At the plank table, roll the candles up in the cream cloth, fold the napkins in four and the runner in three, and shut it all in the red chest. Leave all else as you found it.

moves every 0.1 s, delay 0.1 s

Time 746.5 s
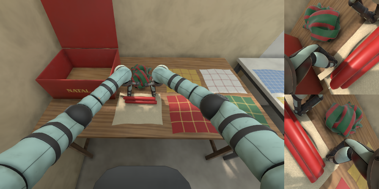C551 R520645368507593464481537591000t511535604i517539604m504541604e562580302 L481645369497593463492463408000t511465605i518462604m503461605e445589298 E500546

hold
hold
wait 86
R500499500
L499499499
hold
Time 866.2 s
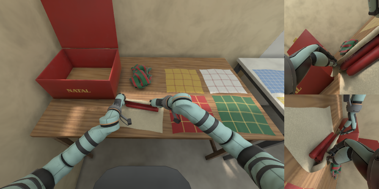C551 R520633341509579560401499516000t513536603i518547605m503546605e593608266 L475632349507576564492565424000t512466606i518457606m502460606e416619251 E500546

R499505493510500498500 L499503496507500499500
R499506494510500498500 L499503496507500499500
R499505495508500499500 L500502496506500499500
R500502496505500499500 L500501497
R500500498 L500500498502500500500
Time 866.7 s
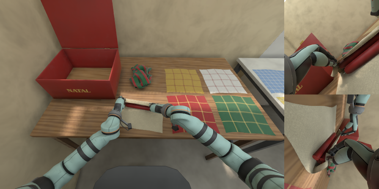C551 R520635339511569572401500516000t513536603i518547605m503546605e592613258 L475633348508569572493573432000t512466606i518457606m502460606e418620247 E500546

L500499499
R500499499
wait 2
R500500499t501507497i500494498m500497498
R499501498t501499499i500500499m500502499
Rt500490501i500507500m500508500
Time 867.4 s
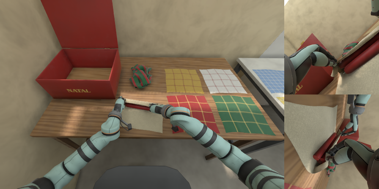C551 R520636339512568572401500516000t513536603i518547605m503546605e592613258 L475633348508568573493573432000t512466606i518457606m502460606e418620246 E500546

R500500498t500487501i500510500m500510500
R500500498t500487501i500509501m500509501
R500500497t500493501
R499499496
R499499496
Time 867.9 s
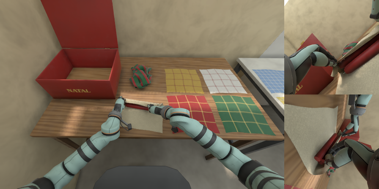C551 R520637338512568572401500516021t513522604i518556605m503557605e592613257 L475633348508568573493573432000t512466606i518457606m502460606e418620246 E500546

R499499495
R499497493498500501500
R499495491496500501500
R500494489495500500500
R499492487494500501500
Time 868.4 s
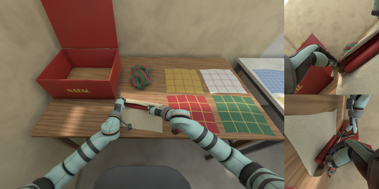C551 R519636335511571569401500516022t513522605i518557605m503557605e593613256 L475633348508568573493573432000t512466606i518457606m502460606e418620246 E500546

R499490487494500501500
R499493492496500501500
hold
hold
R498497500498500500500t500498500i500502500m500502500
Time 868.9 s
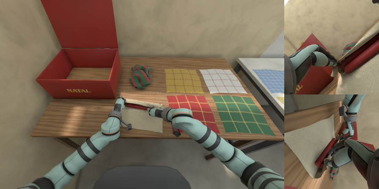C551 R519633330510576564401499516022t513522605i518557605m503557605e593613256 L475633348508568573493573432000t512466606i518457606m502460606e418620246 E500546

R496494501496500500500t500493500i500508500m500507500
R494493502495500500500t500487500i500513500m500513500e492499511
R493493503494500501500t500483500i500516500m500516500
R493492504494500501500t500481500i500518500m500518500
R493492504494500501500t500483500i500514501m500517500
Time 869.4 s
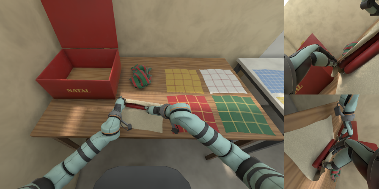C551 R516631332509582557401500516050t513508605i518571606m503571606e590612263 L475633348508568573493573432000t512466606i518457606m502460606e418620246 E500546

R494493504494500501500t500488499i500509500
R495493505494500501500i500505499
R495494507494500501500
R495495508494500501500
R495495508494500501500
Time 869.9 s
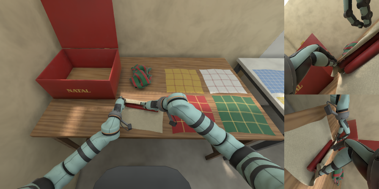C551 R513629335508588547401500516077t513494604i518581607m503585606e587609271 L475633347508568573493573432000t512466606i518457606m502460606e418620246 E500546

R496495508494500501500
R496495509494500501500
R496495509495500501500
R496496509495500501500
R497497509494500501500
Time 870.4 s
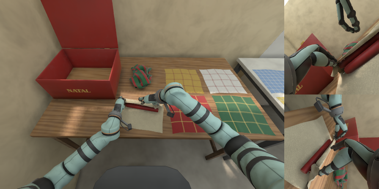C551 R511627340506593537401500516077t512493604i518581607m503585606e584604278 L475633347508568573493573432000t512466606i518457606m502460606e418620246 E500546

R498499509494500501500
R499500509495500501500
R499500509495500501500
R499501510494500501500
R500505508494500501500
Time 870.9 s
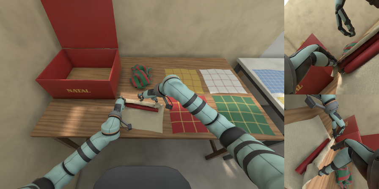C551 R509628345504597525401500516077t512493604i518581607m503585606e581601284 L475633347508568573493573432000t512466606i518457606m502460606e418620246 E500546

R500507506496500501500
R500507504498501500500e493503500
R500506501
R500503499500500500500
hold
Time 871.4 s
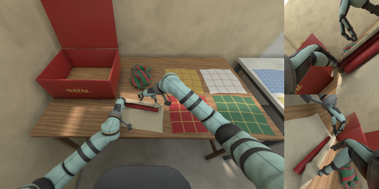C551 R509632348504598520401500517077t512493604i518581607m503585606e578601284 L475633347508568573493573432000t512466606i518457606m502460606e418620246 E500546

hold
R501501499499500502500
R501503498498500505500
R501502495498499505500
R500500492497499503500
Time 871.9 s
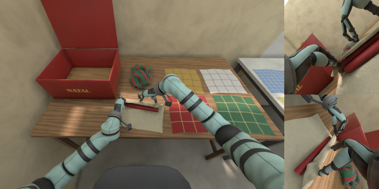C551 R509633347499598517401496516077t512493604i518581607m503585606e579602283 L475633347508568573493573432000t512466606i518457606m502460606e418620246 E500546

R499499490496500501500
R498500490496500500500
R498500490497500500500
R498501489498500501500
R498502489
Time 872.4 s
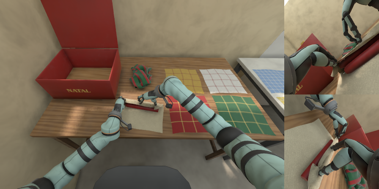C551 R509634342497599511401495516077t512493604i518581607m503585606e580603281 L475633347508568573493573432000t512466606i518457606m502460606e418620246 E500546

R498503489
R499504490
R499505490
R498505490
R498504490499500500500
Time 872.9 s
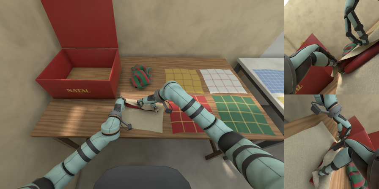C551 R508637337497599511401495516077t512493604i518581607m503585606e581606278 L475633347508568573493573432000t512466606i518457606m502460606e418620246 E500546

R499503490
R499502489
R499501486
R499499485
R500499490
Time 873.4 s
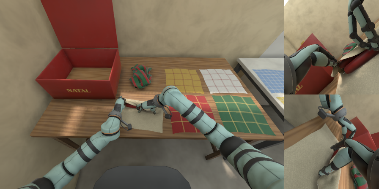C551 R507639331496599510401495516077t512493604i518581607m503585606e583608274 L475633347508568573493573432000t512466606i518457606m502460606e418620246 E500546

hold
hold
R500498500
hold
hold
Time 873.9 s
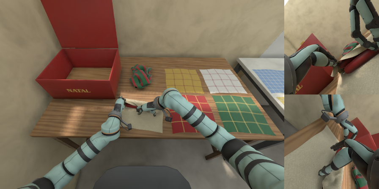C551 R507639329497599510401495516077t512493604i518581607m503585606e583608274 L475633347508568573493573432000t512466606i518457606m502460606e418620246 E500546

hold
R502498497t500503501m500499500 L499500498499500500500m502510494
R504498495t500509501i500498499m500493500 L499501497497500500500t503475490i498515493m502505496
R505497494499500499500t500513500i500494499m500489500 L499500497495500500500t502494496i500501498m501494498
R505497493498500499500m500489500 L500500496493500501500t500509499i499490500m500487500
R505497492498500499500t500508499m500489500 L500501495491500501500t500511498i499487500m500488500
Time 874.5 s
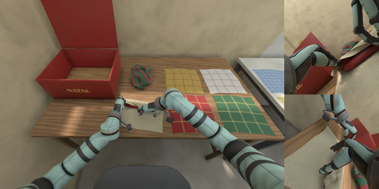C551 R509638327497600509401496516061t513503605i518576607m503577606e585608273 L474634346508572569492569428000t513465605i519455606m504457605e417620246 E500546

R506497492498500499500i500495499m500490500e504501496 L499502494490500501500t500514498i498488499m500488500e494496507
R506497492t500505500i500491500m500495500 L499502493490500501500t500508500i499494500m500494500
R506497492498499500500t500505500i500491500m500496500 L499502492490500501500t500503501i500499500m500498500
R506497492i500497500 L499502492490500501500t500500501
R506497493498500499500t500502500i500499499 L499502492490501502500
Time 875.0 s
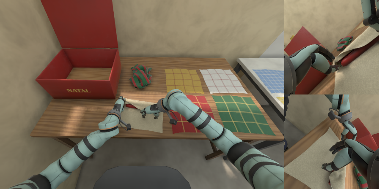C551 R512637323498600506401497516043t513511604i518567606m503567606e588608271 L474637343506584554491554417021t513478605i518444605m504444605e415619249 E500546

R506497493t501508499i500495499m500496499 L499503492489500502500
R506497492498500499500t500501500i500498500m500499500 L499503492489500501500
R506498492 L499502492490500501500
R506497492498500500500 L498502492491500501500
R506497492498500500500i500501500m500501500 L498500490493500501500
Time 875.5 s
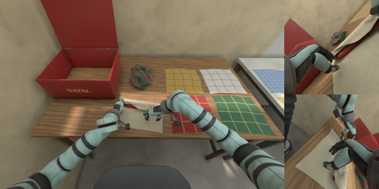C551 R515637319499600503401499516037t513514604i518565606m503565606e592607269 L473639338504593536489537408020t513477605i518444606m504445605e415619250 E500546

R506497493 L498498488493500501500e499500499
R504497494499500499500 L498496486493500500500e499500499
R502498496 L498494486494500500500e500501497
L498495491
R501499499
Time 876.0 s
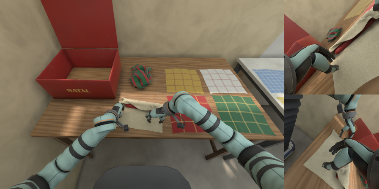C551 R518636317500600501401500516039t513514604i518565605m503565605e594607268 L472638331503597525489525404020t513477605i518444606m504445605e415619248 E500546

hold
hold
R500498499 L502495503498500501500t500497500i500504500m500503500
L505491506497499501500t500495500i500506500m500506500
L507488509496500501500t500495500i500506500
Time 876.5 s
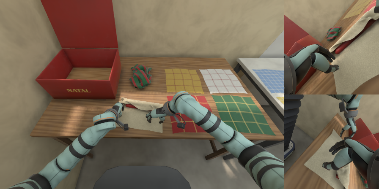C551 R518636317500600501401500516039t513514604i518565605m503565605e594606268 L473637332502597522489522403015t513475605i518447606m504447606e417619251 E500546

L507486511495500501500t500495500i500505500m500505500
L507485512495500501500t500497499i500503499m500502499
L506486513495500500500t501489496i499508497m500504498
L504488514495499500500t500498499i500502499m500501499
L504490516496500501500t500494498i500504499m500503499
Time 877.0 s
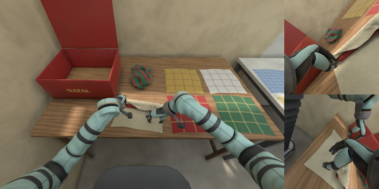C551 R518636316500600501401500516039t513514604i518565605m503565605e594606268 L476630339501599512489512401000t513466603i517455604m504453604e426618261 E500546

L504492517496500501500t501491497i500506498m500504499
L503492517496500501500t501487495i499509496m500505498
L503494517496500500500t501490496i499507497m500503499e507490521
L502497518496500500500t500506503i500496502m500496502e505489520
L502500517496500500500e506490518
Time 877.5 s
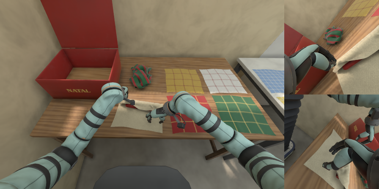C551 R518636316500600501401500516039t513514604i518565605m503565605e594606268 L478628350500600504489504401000t512463602i517456604m504456603e431613272 E500546

L502503516497500500500
L502508514498500500500
L501511510t500501500
L501510505
L500507500
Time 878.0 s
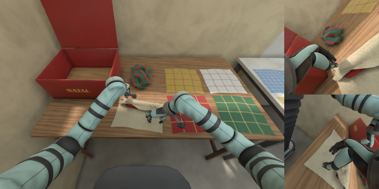C551 R518636316500600501401500516039t513514604i518565605m503565605e594606268 L479633356500600500489500401004t513469605i518453606m504452605e432610277 E500546

L499502496
L499498493
L498496491
L498497490
L498498489
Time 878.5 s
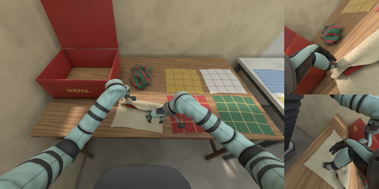C551 R518636316500600501401500516039t513514604i518565605m503565605e594606268 L479633353500600500489500401004t513469605i518453606m504452605e432612274 E500546

L498498488
L498500488
L498502488
L498504489
L498505489
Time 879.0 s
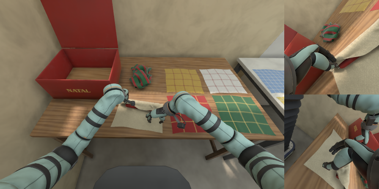C551 R518636316500600501401500516039t513514604i518565605m503565605e594606268 L478634347500600500489500401004t513469605i518453606m504452605e430615270 E500546

L498507490
L498507490
L498507490
L498506490
L498503490
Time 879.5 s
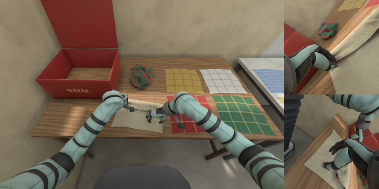C551 R518636316500600501401500516039t513514604i518565605m503565605e594606268 L477639342500600500489500401004t513469605i518453606m504452605e428617264 E500546

L498500489
L498497487e496502494
L498495486e497502494
L499496491e499501496
hold
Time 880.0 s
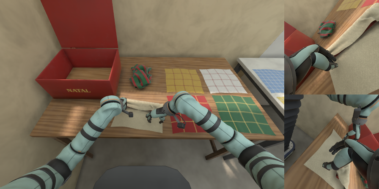C551 R518636316500600501401500516039t513514604i518565605m503565605e594606268 L476638336500600500489500401004t513469605i518453606m504452605e426618260 E500546

hold
hold
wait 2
R500500497t500501500i500499500m500499500 L498498497500504500500t500505500i500495500m500495500
R501502495500501501500t500508499i500495499m500497499 L497498495500509500500t500510500i500490500m500490500
R501503494t500502500i500498500m500497500 L496497493500513500500t500513500i500486500m500487500
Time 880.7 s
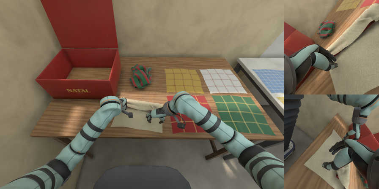C551 R518636316500600501401500516038t513514604i518565605m503565605e595607267 L475638335500600500485500401008t513471605i518451606m504450605e424618260 E500546

R501503493500502501500t500506499i500496499m500497499 L495497492500515500500
R501504492t501513498i500491499m500495499 L496497493500516500500
R502504492500501500500t500502500i500498500m500499500 L496497493500516500500t500503500
R502504493500502501500t500496501i500502501 L496496492499515500500
R501504493m500502501 L495496492499515500500
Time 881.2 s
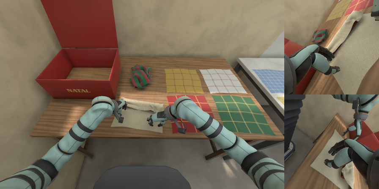C551 R519639312499600500402499519023t513524603i518558605m503560605e596609262 L473637332499600500457500410032t513483605i518438606m504439605e413614260 E500546

R501502494 L495497493500516499500
R501502496 L496497493500516499500
R500501498500501500500 L496497492499515500500
R500499499 L496498492500515500500
R500498499500500500500 L496499493500515500500
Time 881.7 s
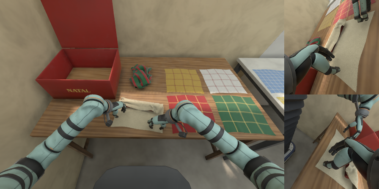C551 R519641310498600500402498521032t513517605i518562606m503562605e596610260 L471636328499600500432500427032t513483605i518438606m504438605e404610261 E500546

L497500493500515500500
L498501493500516499500
L497502493500516499500
L498502493500516499500
L498502493499515500500
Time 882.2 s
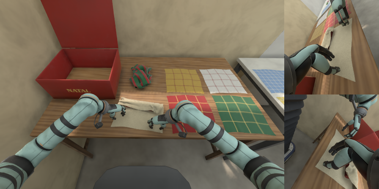C551 R519641310498600500402498521032t513517605i518562606m503562605e596610260 L469637324500600501413501451032t513483605i518438606m504438605e399606262 E500546

L498502493500515500500
L498502493500516499500
L498502493500516500500e500497504
L498501493500515500500
L498501493500515499500
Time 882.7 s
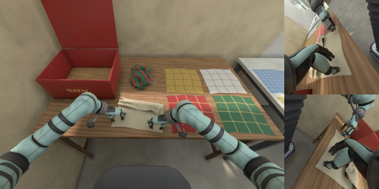C551 R519641311498600500402498521032t513517605i518562606m503562605e596610260 L468639321501600501402501479032t513483605i518438606m504438605e397603264 E500546

L498502493500515500500
L499502494500512500500
L499501496500508500500
L500499498
hold
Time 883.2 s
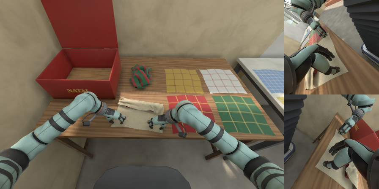C551 R519641310498600500402498521032t513517605i518562606m503562605e596610260 L467641318502600501400502501032t513483605i518438606m504438605e397602265 E500546

hold
R500502499500500499500 L502501499499500501500
R500504500500500498500 L503504499
R500505500500500498500e495503500 L502505499500500501500
R500504499 L501504499
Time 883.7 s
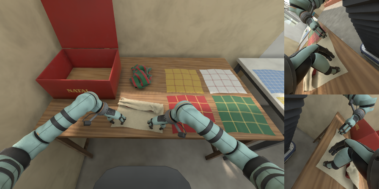C551 R519642311500600500402500521032t513517605i518562606m503562605e595610260 L468642318501600500400501501032t513483605i518438606m504438605e398602266 E500546

R500502498 L500503499
R500501499 L500502498
R500501499
hold
hold
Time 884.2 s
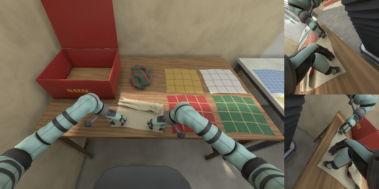C551 R519644311500600500402500521032t513517605i518562606m503562605e595611259 L468644318500600500400500501032t513483605i518438606m504438605e398603265 E500546

hold
L500499500
R500500499 L500501500
R500501499 L501502499
R501502499 L500502499
R501503499 L500503499
